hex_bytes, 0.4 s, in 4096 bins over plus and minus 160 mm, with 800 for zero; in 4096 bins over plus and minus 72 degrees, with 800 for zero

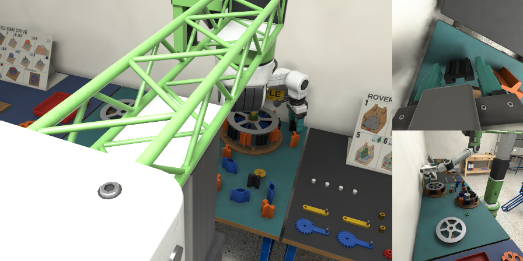R 452 939 1290, 14 99 3, 25 0 -97, 59. Base. Camera 984, 0 60 80, 100 0 0

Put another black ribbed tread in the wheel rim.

7FE800807800800800A5D800800800
